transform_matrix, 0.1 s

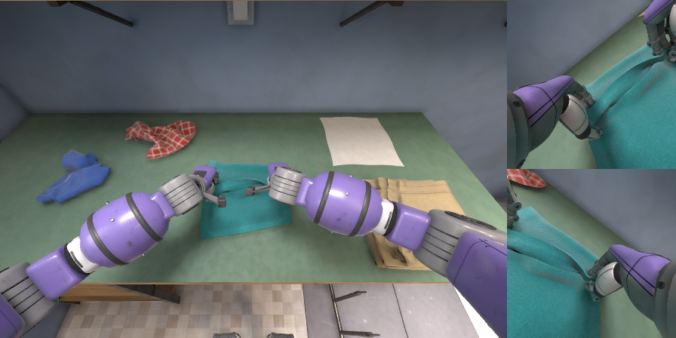R 482 -63 27, 6 0 -100, 100 -4 6, 0, tips 16 42 123, 21 58 126, 3 55 125, -12 50 121. L 468 129 33, 12 0 -99, -99 6 -12, 50, tips 15 -14 124, 21 -79 125, 4 -79 125, -13 -80 122. Base. Head 0 52. Camera 125 0 581, 62 0 -79, 0 -100 0
right matrix: 0.044 0.997 0.062 0.482 0.999 -0.044 -0.002 -0.063 0.001 0.062 -0.998 0.027; gripper: 0.000; thumb: 0.016 0.042 0.123; index: 0.021 0.058 0.126; middle: 0.003 0.055 0.125; ring: -0.012 0.050 0.121
left matrix: -0.059 -0.991 0.118 0.468 -0.998 0.059 -0.005 0.129 -0.002 -0.118 -0.993 0.033; gripper: 0.050; thumb: 0.015 -0.014 0.124; index: 0.021 -0.079 0.125; middle: 0.004 -0.079 0.125; ring: -0.013 -0.080 0.122
base: 0.000 0.000 0.000
head: -0.001 0.909

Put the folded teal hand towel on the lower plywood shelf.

right matrix: 0.047 0.997 0.059 0.482 0.999 -0.047 -0.004 -0.064 -0.001 0.059 -0.998 0.024; thumb: 0.019 0.068 0.110; index: 0.020 0.038 0.117; middle: 0.004 0.047 0.121
left matrix: -0.059 -0.992 0.115 0.468 -0.998 0.059 -0.005 0.130 -0.002 -0.115 -0.993 0.028; gripper: 0.052; thumb: 0.015 -0.013 0.124; index: 0.021 -0.080 0.125; middle: 0.004 -0.080 0.125; ring: -0.013 -0.081 0.122
head: 0.002 0.906
